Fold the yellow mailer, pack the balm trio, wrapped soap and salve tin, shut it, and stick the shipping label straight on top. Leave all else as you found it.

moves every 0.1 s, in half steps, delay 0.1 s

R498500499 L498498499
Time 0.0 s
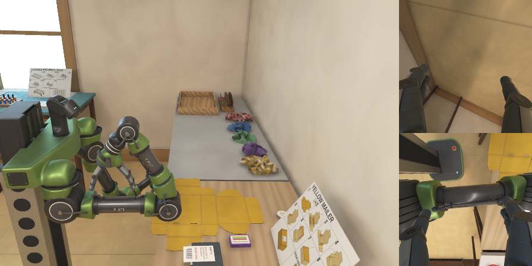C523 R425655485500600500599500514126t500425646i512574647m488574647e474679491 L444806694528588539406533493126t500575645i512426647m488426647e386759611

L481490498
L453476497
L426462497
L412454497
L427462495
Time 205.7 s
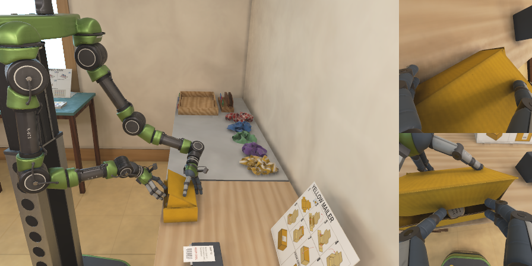C523 R463705549574567491497490401070t500456645i512543647m488543647e350651491 L498714558506585448462454420126t500593634i512412638m488412637e423639604

R492480503503498504500 L519508502t500492505
R467458504505496509500 Lt500491506
R468442511508490520500
R485434522510484529500 Lt500491506
R511430528511480532500 Lt500491505
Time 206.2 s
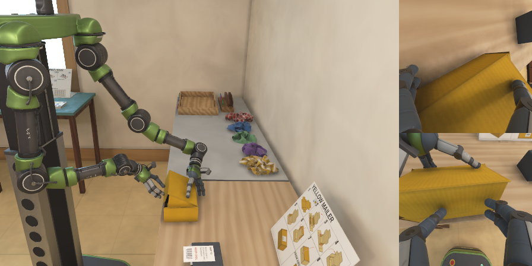C523 R460701550571570494500491400070t500456646i512543647m488543647e348651490 L502715558506585448462454420126t500591636i512412638m488412638e428636604

R533434529510482529500
R566456525506488521500 Lt500492504
R588486521 L500500500m500500499
R572520513 L500486504
R537544507 L503468508t500494503
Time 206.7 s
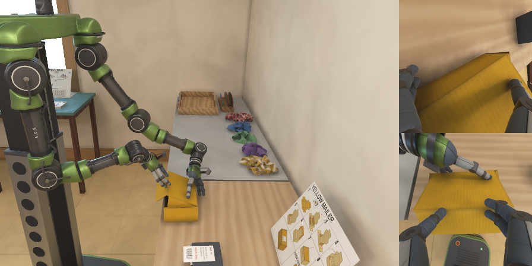C523 R469691556557582505511498401070t500456646i512543647m488543647e361651498 L502715558506585448462454420126t500588637i512412638m488413638e428636604

R507554499 L505454513t500496502m500499500
R494554499 L505446513t500503498
R492550498 L506444516t500506497
R494544499 L506446516
R496542498 L507448517
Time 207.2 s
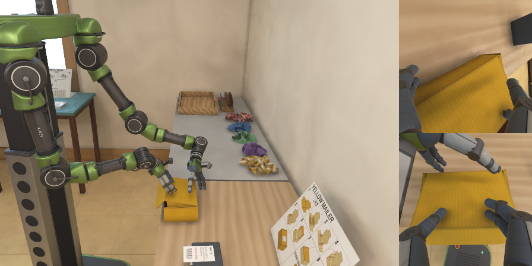C523 R473701557557582505512498401070t500456646i512543647m488543646e365651500 L503707561507586449462455419126t500585639i512412638m488412638e424638605

R496538498 L508450515
R496526498 L504464511t500501499
hold
hold
Rm500499502
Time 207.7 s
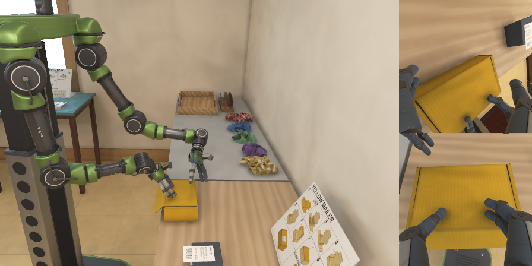C523 R473706557558582504511497401070t500456646i512543647m488543645e365651500 L504698564507586449462455419126t500589637i512412638m488412638e423639606

hold
hold
hold
Rm500499503
L501498498
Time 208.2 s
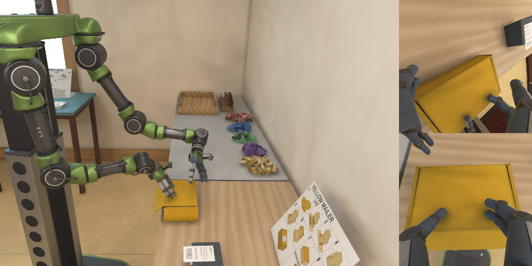C523 R473706557558582503511496401070t500456646i512543647m488543646e365651500 L504698564507586449462455419126t500589636i512412638m488412638e423639606

hold
R496516498
L501500498
hold
hold
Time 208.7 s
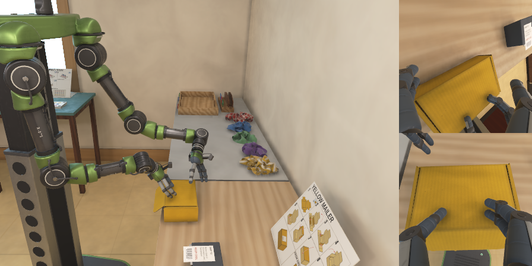C523 R473706557558582503511496401070t500456646i512543647m488543647e365651500 L504698563507586449462455419126t500589636i512412638m488412638e423639606

R499502497 Lt500498502i500502501m500502502
R503488499 Lt500497502i500504502m500504502
R505474498m500500501 Lt500498501i500501501m500502501
R509460500
R507454499
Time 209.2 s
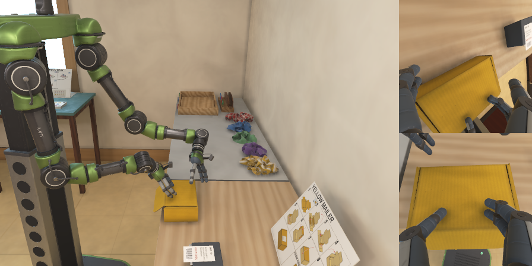C523 R473704557557582504511497401070t500456646i512543647m488542648e366651500 L505699563507586449462455419126t500587638i512415640m488415640e423639606

R506452501
R504454500m500500499
R503450499
R489430499
R470408497m500501499
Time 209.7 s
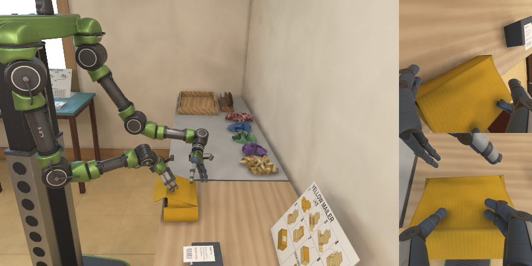C523 R475695557557582505512498401070t500456646i512543647m488542647e367651500 L505698563507586449462455419126t500587638i512414639m488414639e423639606

R444402497
R420412495
R395434491
R386454491
R413476491
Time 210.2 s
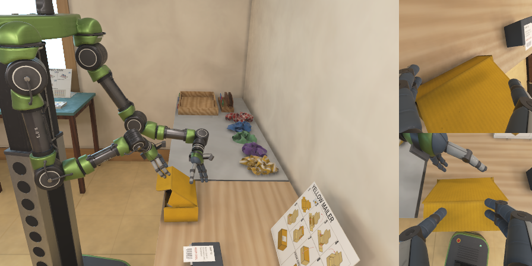C523 R463677556557582505512498401070t500456646i512543647m488543647e359651497 L505698563507586449462455419126t500587638i512414639m488414639e423639606

hold
R485496499
hold
hold
hold
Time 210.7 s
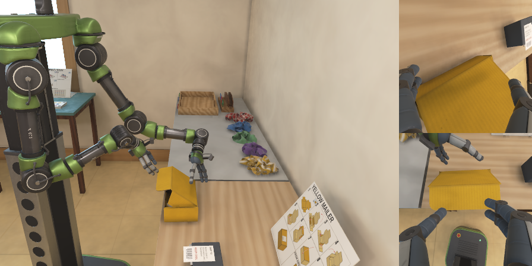C523 R453674555557582505511498401070t500456646i512543647m488543646e352651492 L505699563507586449462455419126t500587638i512414639m488414639e423639606

hold
R496500498
R496500498 L494498499
hold
L496498500
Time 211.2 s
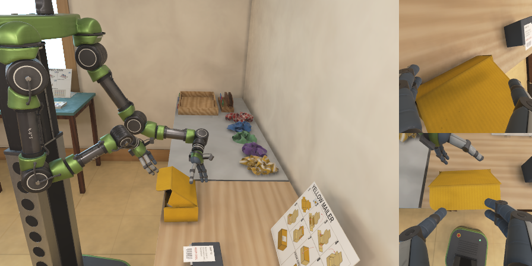C523 R453674555557582505512498401070t500456646i512543647m488543646e351651492 L504698563507586449462455419126t500587638i512414639m488414639e423639606

hold
hold
R498512495496506494500 L488518474500508500500t500502499i500499499m500498499
R501526489493514488500 L480536455500514500500
R502538483491520482500 L475542455
R502542481490522480500 L476536473i500499499m500499499
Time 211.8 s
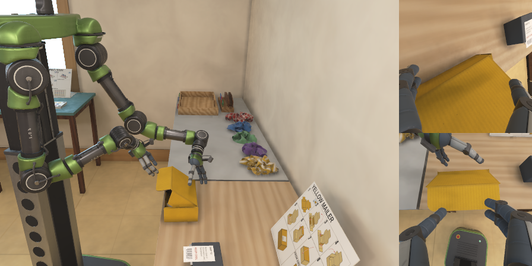C523 R453676555559581502508496400070t500456646i512543647m488543646e350651491 L503701560505586449459455421126t500588637i512413639m488413639e424639604

R502542481489522481500 L476530490500502500500
R501542485491522482500 L477528498
R504540491494516486500
R507544495 L491510500
R512544497
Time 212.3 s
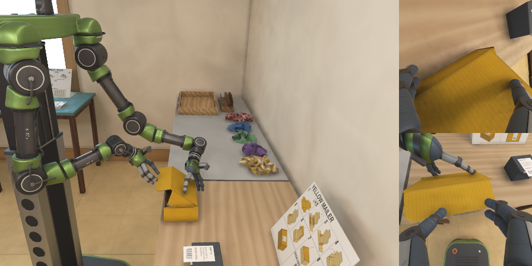C523 R454685551568572487492489401070t500456646i512543647m488543646e347650487 L499708557504586449457455422126t500589637i512412638m488412638e423639603

R515544501499500497500
R520542501500500496500
R521538502501500494500
R528534502501500494500
R532532502501500494500
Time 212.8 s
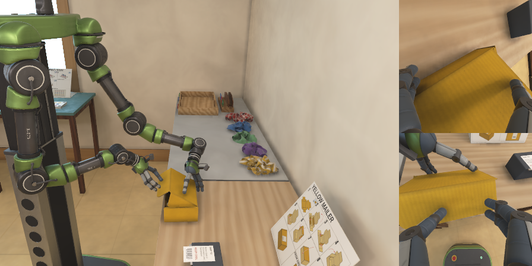C523 R458694551570570485490489401070t500456646i512543647m488543646e349651489 L498708557504586449457455422126t500589637i512412638m488412638e423639603

R537528502501500494500
R537526502501500494500
R526522502501500494500 L498506499
R513520500t500497500 L498514499m500503502
R503518499 L500522500
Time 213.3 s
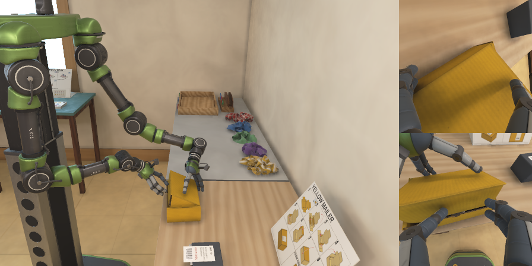C523 R465700551573567486490490401068t500458645i512543647m488543646e352651492 L499708557503586449456455422126t500589637i512412638m488409636e423639603

R500518500t500496500 L500526500m500504503
R500518500t500496500 L500526500m500505503
R497518501t500495500 L500526500m500505503
R496518500 L501528498m500505503
R494514499 L501526498
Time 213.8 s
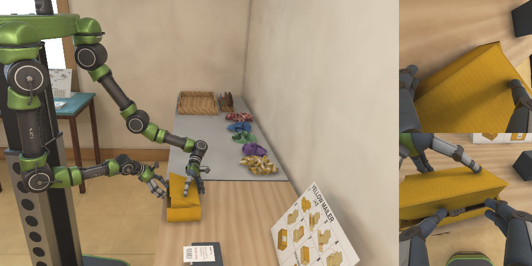C523 R465704551574566486491490401070t500456645i512543647m488543646e352651492 L500713557503586449456456422126t500589637i512412638m488411637e427636603

R496510500 L498520499
R497504501 Lm500503502
Rt500497501 Lt500497502
hold
Lt500496503
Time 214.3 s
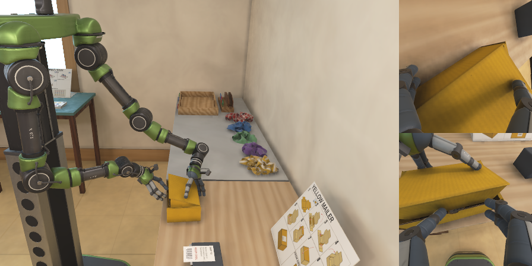C523 R464706551573566486490490401070t500456645i512543647m488543646e352651492 L501715557503586449456456422126t500592635i512412638m488413638e431634603

Lt500495503
R493494501
R480492499t500497500 Lt500494504
R470478501501498503500
R471458504504492511500 Lt500494504m500501501
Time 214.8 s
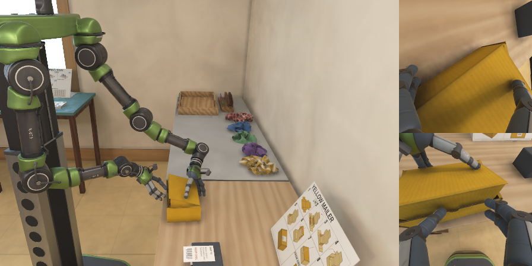C523 R462706551573566486491490401071t500455646i512543647m488543646e351651491 L501715557503586449456455422126t500591636i512412638m488413638e431634603

R481442511507486521500t500501499 Lt500494503
R494438517510480529500
R514436522512476530500t500502500
R536434522512478526500 Lm500501501
R559450520508484520500t500501500 Lt500497502
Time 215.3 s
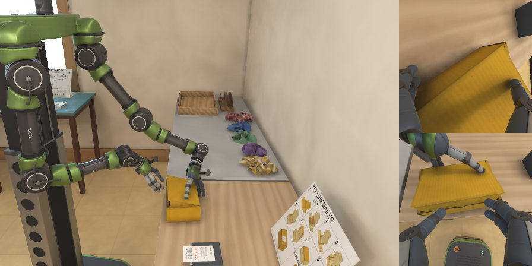C523 R461694554563578499503495400071t500455645i512543647m488543646e351651492 L500716557503586449456455422126t500588637i512412638m488412638e431634603

R581482517
R575520510502496505500
R548550506
R517560502 L497490501t500497502
R498554499 L501468507m500501500
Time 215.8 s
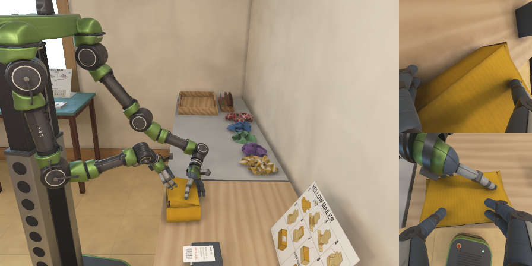C523 R474696557557582504509499400070t500456645i512543647m488543646e365651500 L501716557503586449456455422126t500589637i512412638m488412638e431634603

R493542496 L506448514t500498501m500501500
R492538498 L508434520t500501499m500500499
R495536497 L510428520t500503498m500499499
R496538498 L507428521
R496530498 L507440517
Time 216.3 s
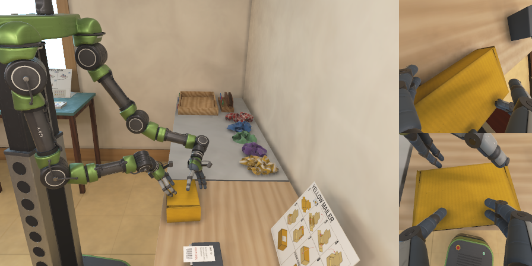C523 R473705557557582504509498400070t500456645i512543647m488543646e365651500 L502705560504586449457455422126t500588637i512412638m488413638e426637604

Lm500499500
Rm500500501 L498484504
hold
hold
hold
hold
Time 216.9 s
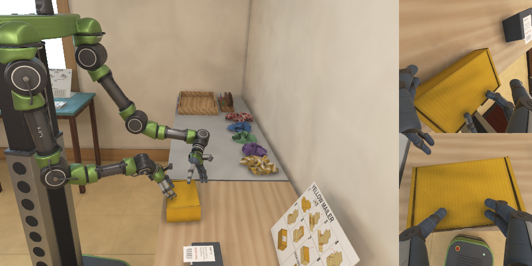C523 R473707557557582504509498400070t500456645i512543647m488543647e365651500 L503699562503586449457455422126t500589637i512412638m488412638e425638605

hold
L501500498
L503500499
hold
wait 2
R493462496t500504500i500496500m500496500 L504490511503496499500t500496503i500504503m500505504
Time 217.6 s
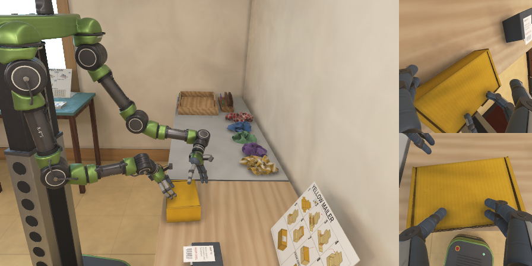C523 R473707557557582504509498400070t500456645i512543647m488543647e365651500 L504699562503586449457455422126t500589637i512412638m488412638e425638605

R489426490499498497500t500512500i500488500m500488500 L507484521506490496500t500488508i500512508m500513508
R492424461491490491500t500512500i500488500 L509478531509486495500m500514508
R495456428481480484500t500512500i500488500m500488500 L508478535511484496500t500487506i500513506m500514506
R500484404475474479500t500504499i500497499m500497499 L505478536509484495500t500486502i500513503m500513502
R504496395471472477500t500502500i500497500m500497500 L503484535509484495500t500488501i500512501m500511501
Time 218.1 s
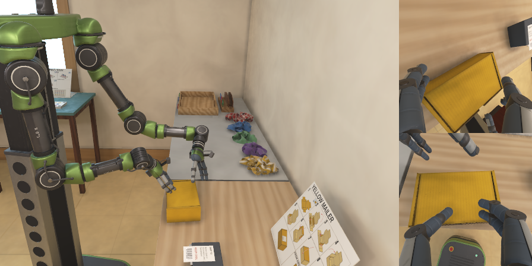C523 R472697550561579503516491402044t500469645i512530647m488530647e362651498 L506696568509588454462460417126t500575645i512425646m488427646e422639606

R510498393469474476500t500504499i500497499m500497499 L499488535509484495500t500488500i500513500m500512500
R510500393468474475500t500510498i500492499m500492499 L494490535511482496500t500488500i500512500m500512500
R511498396468474475500t500501500i500499500m500499500 L488494534511482496500t500488500i500512500m500511500
R509500395466474474500t500506499i500495499m500495499 L485496535511484496500t500489500i500512500m500512500
R508500397465474476500t500496502i500502501m500502501 L481498535509484495500t500489500i500512500m500512500
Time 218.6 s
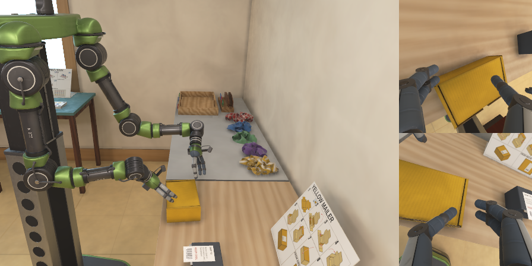C523 R475697527574567500531466411034t500475644i512526646m488526646e354651495 L505694575517591462472467410093t500555646i512445647m488445647e415643608

R506504396465476476500t500497501 L477500533509484495500t500488500i500512500m500512500
R504508400465476476500 L473502533509484495500t500489500i500512500m500512500
R503512402465478476500 L471502533511484496500t500488500i500512500m500512500
R500516404464478478500 L469502532511484496500t500488500i500512500m500512500
R496518407462480477500 L468500529509484495500t500488500i500512500m500512500
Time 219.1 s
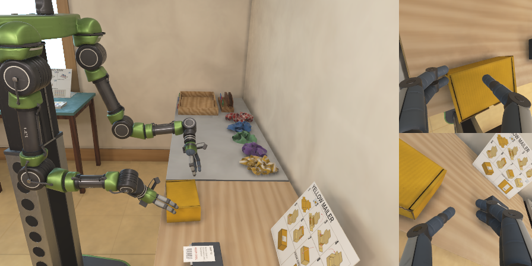C523 R477698506585553500538440429038t500472645i512527647m488527647e350651497 L501694583524592470482474405058t500538646i512463647m488463647e406647608

R494522408462480477500 L468500529510484494500t500488500i500512500m500512500
R493524410462480477500 L467498526510484494500t500496499i500503499m500503499
R492526412461482479500 L467498526512484495500t500487496i500510498m500510498
R493528414460482478500 L467498526510484494500t500497500i500501500m500502500
R496530416460484478500 L465498525510484494500t500489497i500509498m500509498
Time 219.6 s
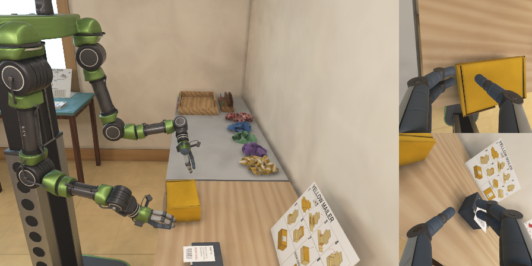C523 R476702487592539501535418455038t500472645i512527647m488527647e348651499 L494694589530593480492482402030t500523644i512476646m488476646e394650607

R498528417460484478500 L464498525510484494500t500503502i500500501m500500501
R500528418459486480500 L462498524509484495500t500495499i500504499m500505499
R502526419459486480500 L463498522509484495500t500505502i500498501m500497501
R504526419459486480500 L461498521510484494500
R504524424460486481500 L464498520510484494500i500498501m500497501
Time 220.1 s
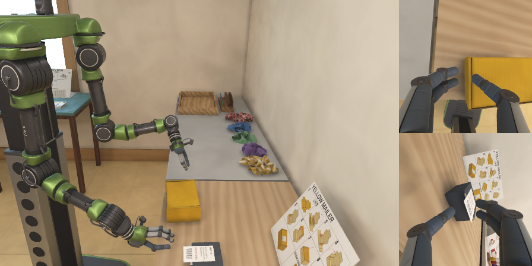C523 R477708469597524503524404485038t500472645i512527647m488527647e351651500 L487694594536593490503488401024t500521645i512479646m488479646e383651606

R502516445471490486500 L472498516
hold
L494500504503498499500
hold
hold
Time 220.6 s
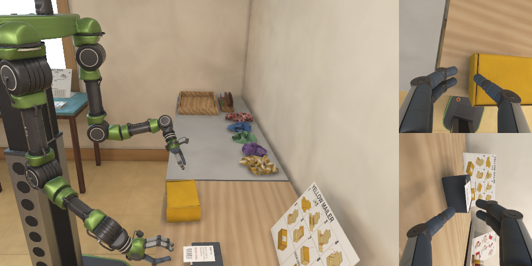C523 R477711461598517506517401501038t500472645i512527647m488527647e356651498 L483694597538592496509492401029t500524645i512477646m488477647e375651605

hold
hold
hold
R501498503
hold
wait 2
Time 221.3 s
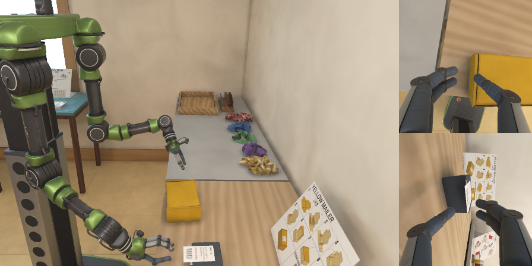C523 R477711461598517505517402501038t500472645i512527647m488527647e356651498 L483694597538592496509492401029t500524645i512477646m488477647e375651605

R498500499
hold
L497498501
R519502502t500505500i500495500m500495500
R554506504
R580508505i500495500m500495500
R582506504t500505500i500495500m500495500
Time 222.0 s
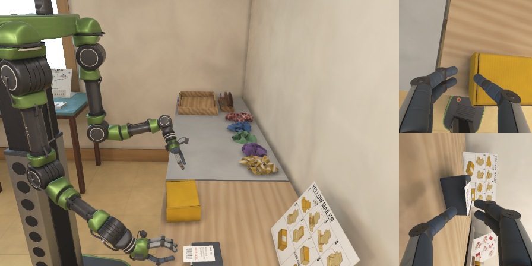C523 R482712461598517505517401501030t500476645i512523647m488523647e359651496 L483694597538592496509492401029t500524645i512477646m488477647e375651605

R560502505i500495500m500495500
R532500502t500505500i500495500m500495500
Rt500505500i500495500m500495500
Ri500495500m500495500
Rt500504500i500495500m500495500
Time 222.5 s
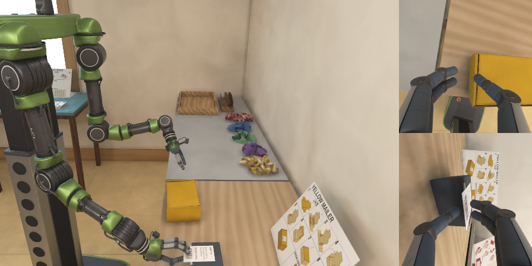C523 R492713462598517505517402501017t500482645i512516647m488516647e368651492 L483694597538592496509492401029t500524645i512477646m488477647e375651605

Rt500505500i500495500m500495500
R500498500i500495500m500495500
Rt500505500i500495500m500495500
Rt500505500i500495500m500494500
Rt500505500i500495500m500494500
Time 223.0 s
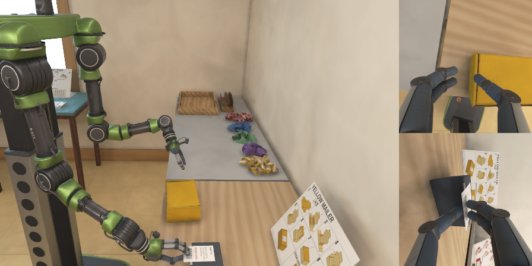C523 R493712462598517505517402501004t500489645i512509647m488509647e369651492 L483694597538592496509492401029t500524645i512477646m488477647e375651605

Rt500505500i500495500
Rt500501499i500498499m500498499
Rt500504498i500496498m500496498
Rt500507496i500494496m500493496
R496484500t500508496
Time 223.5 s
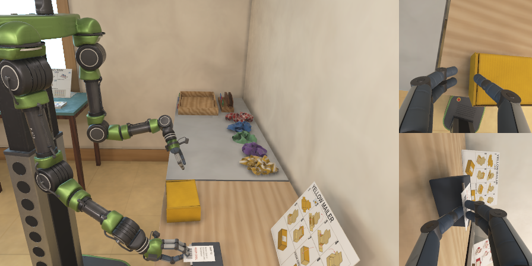C523 R493712462598517505517402501000t500491645i512507647m488507647e369651492 L483694597538592496509492401029t500524645i512477646m488477647e375651605

R491456500t500509496i500494497m500493497
R476426499
R452406499
R428402496t500507497i500494498
R404412496
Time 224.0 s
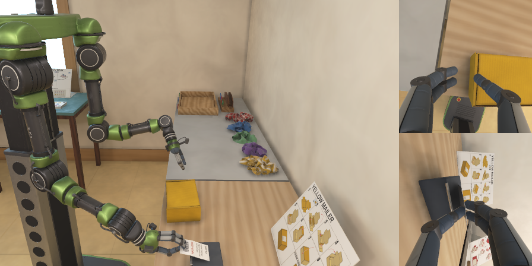C523 R488701461598518505518402501000t500492645i512506646m488506647e363651494 L483694597538592496509492401029t500524645i512477646m488477647e375651605

R411436496
R441464498
R474484498
hold
hold
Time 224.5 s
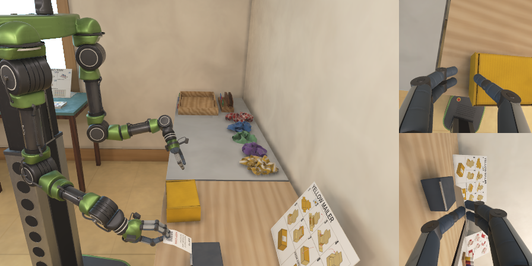C523 R475690461598518505518402501000t500492645i512506646m488506646e350651502 L483694597538592496509492401029t500524645i512477646m488477647e375651605

hold
R501484543502498501500 L503498495500500504500
R505470585503496504500 L509500486500500509500
R509464622503494508500 L515500483503500512500
R509470633501494512500 L516500481503500512500
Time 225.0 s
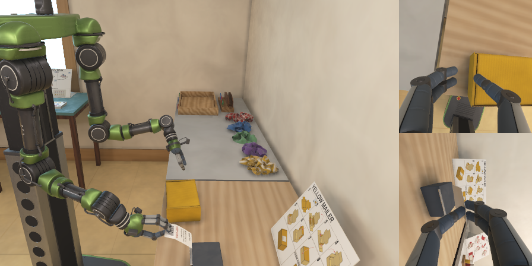C523 R476688469598519507519402500000t500492645i512506646m488506646e348651502 L484694595536593496509493401029t500524645i512477646m488477647e377651605

R510482636500494518500 L516500481503500512500
R505492636499494520500 L514500480503500512500
R505498636499494520500 L514498480503500512500
R502498637498494517500 L515498478503498512500
R502496637497496510500 L515498478502498514500
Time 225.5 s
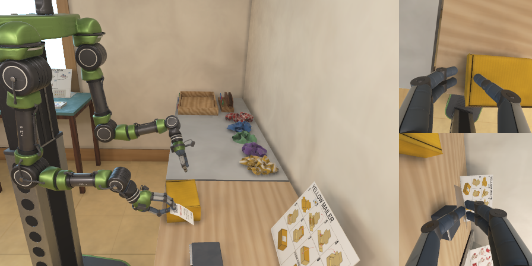C523 R478685498595531510531405501000t500492645i512506646m488505646e344650498 L488695591527596499510496401029t500524645i512477646m488477647e385651606

R500492638497496501500 L515498478502498514500
R500494638497498492500 L514498480503500512500
R497496639499498488500 L514498480503500512500
R495506638500498487500 L513498477503500512500
R492516636500496487500 L513496477503498512500
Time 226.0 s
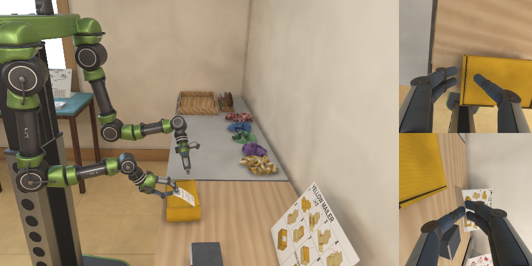C523 R478685526595530510530405504000t500492645i512506646m488505646e348651493 L491695587517599501511499401029t500524645i512477646m488477647e393650605

R491530633502496487500 L513496477503498512500
R488538625503498490500 L512496479503498512500
R490530589501498494500 L508496484
hold
hold
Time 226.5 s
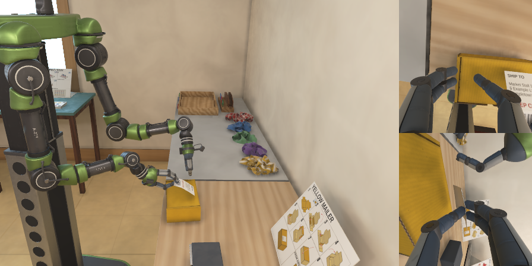C523 R477691551597523511523403503000t500492645i512506646m488505646e357651495 L494694583509600503512502401029t500524645i512477646m488477647e401648604

hold
hold
hold
R498500499
hold
R498500499 L499500502
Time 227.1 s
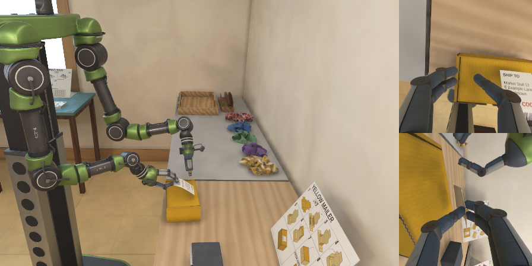C523 R477691552597523511523403504000t500492645i512506646m488505646e357651496 L494694583509600503512502401029t500524645i512477646m488477647e401648604

hold
L497500501
hold
R498500499
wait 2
R497520501501500503500
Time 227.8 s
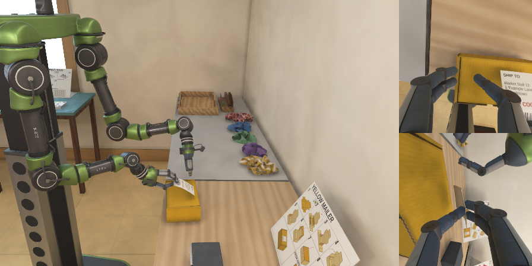C523 R477691552597523511523403504000t500492645i512506646m488505646e357651496 L494694583509600503512502401029t500524645i512477646m488477647e401648604

R497540501500500509500
R496548503499500515500i500493497
R498544504498500521500
R499534502497500530500
R500526500496500531500
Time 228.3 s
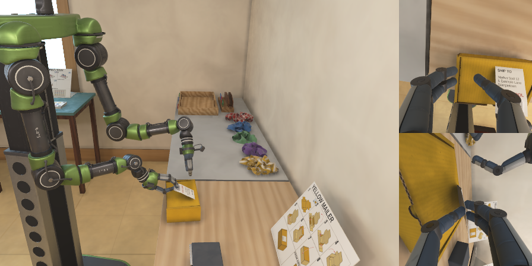C523 R477699552594532511531405504000t500492645i512506646m488505646e360651497 L494694583509600503512502401029t500524645i512477646m488477647e401648604

R500512500497500525500
hold
hold
hold
hold
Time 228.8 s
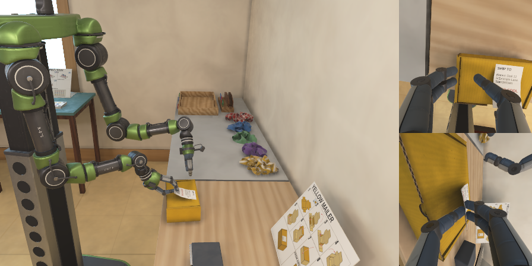C523 R477702552589544510544410506000t500492645i512506646m488505646e363651500 L494694583509600503512502401029t500524645i512477646m488477647e401648604

hold
hold
hold
hold
L502502459
L507506417
